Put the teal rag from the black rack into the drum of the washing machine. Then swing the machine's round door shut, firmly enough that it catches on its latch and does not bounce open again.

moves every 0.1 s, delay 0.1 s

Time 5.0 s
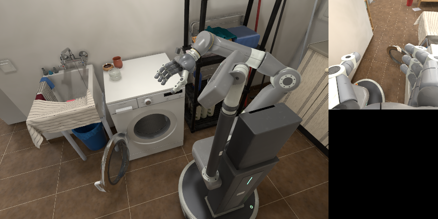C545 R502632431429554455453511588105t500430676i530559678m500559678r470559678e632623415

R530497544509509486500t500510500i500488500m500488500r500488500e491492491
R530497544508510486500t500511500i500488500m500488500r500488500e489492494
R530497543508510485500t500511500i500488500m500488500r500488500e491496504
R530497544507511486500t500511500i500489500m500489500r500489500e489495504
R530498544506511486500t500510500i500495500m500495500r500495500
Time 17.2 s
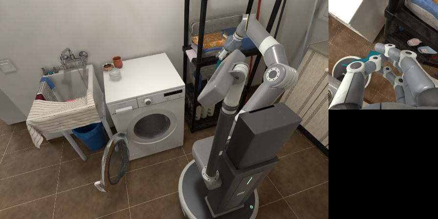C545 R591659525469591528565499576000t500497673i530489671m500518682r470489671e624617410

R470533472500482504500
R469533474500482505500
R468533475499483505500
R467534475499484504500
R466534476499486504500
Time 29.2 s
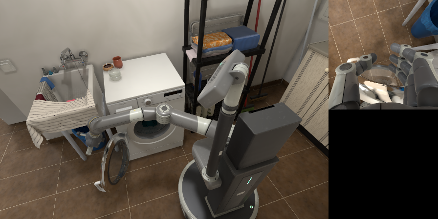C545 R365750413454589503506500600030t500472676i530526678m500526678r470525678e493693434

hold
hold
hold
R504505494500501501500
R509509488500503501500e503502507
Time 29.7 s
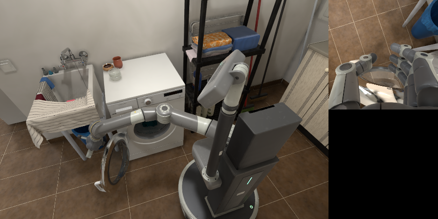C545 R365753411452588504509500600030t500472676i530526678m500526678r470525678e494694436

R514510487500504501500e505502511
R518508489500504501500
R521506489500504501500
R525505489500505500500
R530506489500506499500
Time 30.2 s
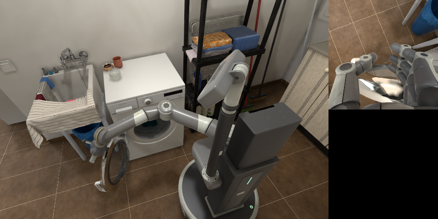C545 R374757404450586508516500599030t500472676i530526678m500526678r470526678e498691443

R533506491500506500500
R536505491499506499500e510488514
R540504491499507498500r500499500e510487512
R544504492500507498500e512483512
R548504493500507498500e513479511
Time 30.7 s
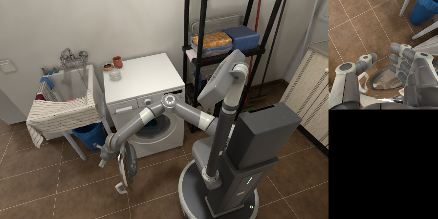C545 R392760399452587513526500596030t500472676i530526678m500526678r470526678e503685449

R551503496499508497500e514479511
R552502499499508496500e515479511
R552502504499508496500r500501500e517478511
R552502508499509496500e518478511
R551503513499510497500e520478511
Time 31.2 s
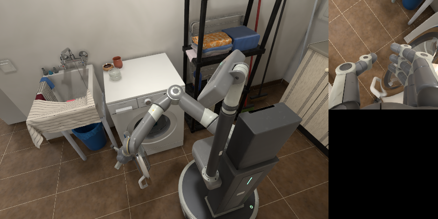C545 R420762397457588518540501592030t500472676i530526678m500526678r470525678e512673456

R549503517500511497500e521478510
R548503522500513498500e522478509
R545502526500515499500e523478509
R543502529501515499500e524479508
R541503532501515500500e525480507
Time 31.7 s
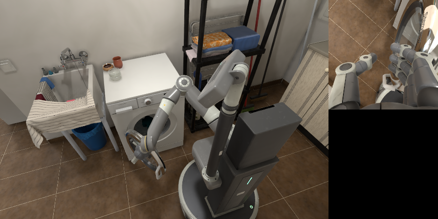C545 R450764408465590527562501578030t500472676i530526678m500526678r470526678e528659463

R539503535501515500500e527481508
R536503538502514501500e527484508
R532503540503513501500e527486508
R530502543503513501500e528488508
R527502545504513502500e527490508
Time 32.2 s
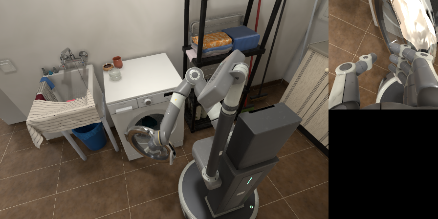C545 R470765426470588537579501561030t500472676i530525678m500526678r470526678e541652467

R524502546505512502500e526492507
R521502548505511502500e525494507
R518502549506510503500e522496506
R513502551508509503500e518499506
R508503550508508503500e514503506
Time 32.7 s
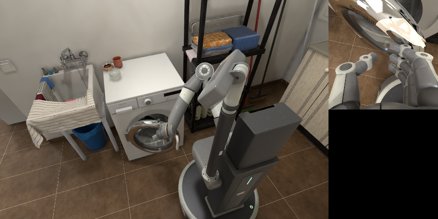C545 R483766452476583550591500542030t500472676i530525678m500526678r470526678e556648471

R503502547507507503500e510504506
R500502542507506503500e506505506
R497501535506505502500e502506505
R495500528504504501500e501506504
R495500521503502501500
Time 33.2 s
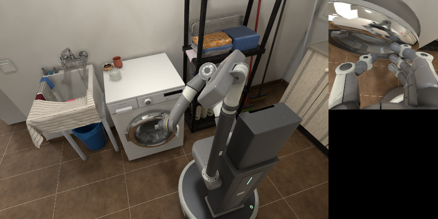C545 R486768477480575563595500531030t500472676i530525678m500526678r470526678e562651475

R496501515502501501500
R498500508
R497499505501500500500
R497499505501500500500
hold
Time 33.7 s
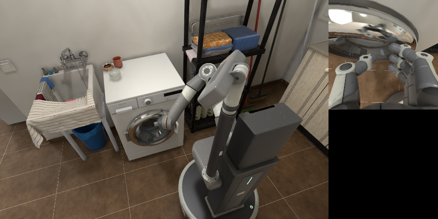C545 R485768482481573566596500528030t500472676i530524677m500526678r470526678e562652475

R498498504t500496500i500507502m500504500r500504500
R500496499t500492500i500511502m500507500r500507500
R502493492t500496500i500510502m500504500r500504500
R504489481498498499500t500490500i500517501m500510500r500510500e504489494
R504483471496496498500t500496500i500504500m500504500r500503500e508484491
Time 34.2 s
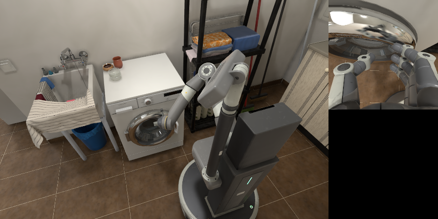C545 R485766480481573566596500528041t500467676i530534679m500531678r470531678e562649474

R503476466493495497500t500489500i500508499m500511500r500510500e514478488
R500471465490494496500t500496500i500499499m500503500r500503500e521477487
R499471469489494496500t500489500i500508499m500510500r500511500e524482490
R497475475490494496500t500496500i500502500m500503500r500504500e521488493
R496481483492495497500t500490500i500509500m500510500r500510500e515493496
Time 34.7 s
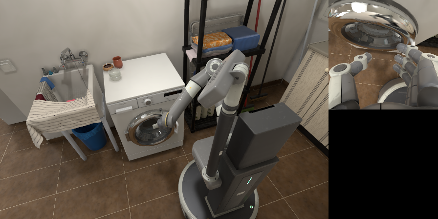C545 R485752462479583552593500537063t500456676i530543678m500542678r470542678e571639467

R497487489494497497500t500492500i500507500r500507500e510497499
R499493495e505500501
hold
R500500499
hold
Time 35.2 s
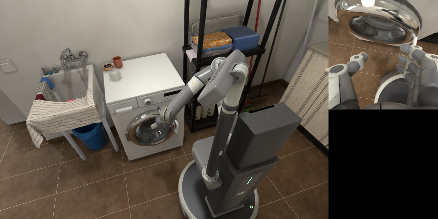C545 R484747458480587545591500541078t500448676i530550678m500550678r470550678e574638467

hold
hold
hold
hold
hold
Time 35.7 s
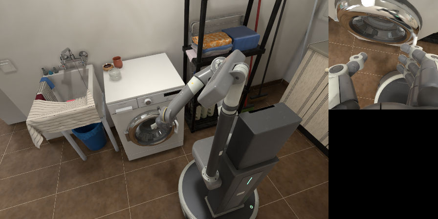C545 R484747458480587545591500541079t500447676i530550678m500550678r470550678e574638467

hold
hold
hold
hold
hold
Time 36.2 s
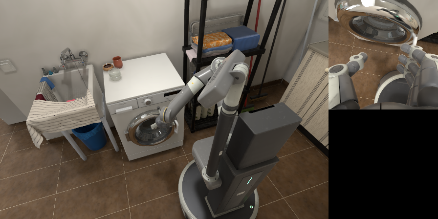C545 R484747458480587545591500541079t500447676i530550678m500550678r470550678e574638467

done
